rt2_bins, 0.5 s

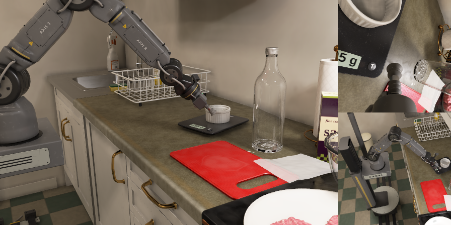R 653 -197 987, 66 -22 -72, 60 -43 67, 40. Base. Camera 43 -1072 1289, 44 86 -27, 89 -46 -3

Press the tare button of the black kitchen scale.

0 125 131 93 127 130 130 0 128 128 128
